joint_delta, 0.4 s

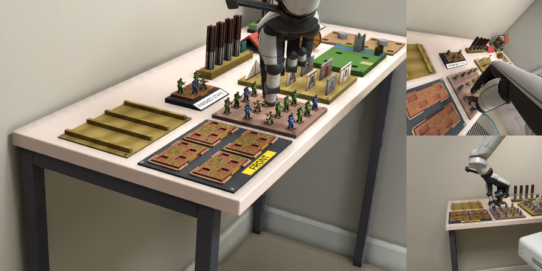R joints -23 17 116 -65 74 104, 547 52 71, 0 -3 -100, 24 -97 3, 2, tips 21 50 176, 22 83 178, 9 62 101, -14 56 91, -30 55 83. Torso joints 464. Camera 427 1264 501, 18 -90 -40, -98 -22 5

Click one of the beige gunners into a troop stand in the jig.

R504495514497489508502t500499500i500502500m500500504r500501502l500501502
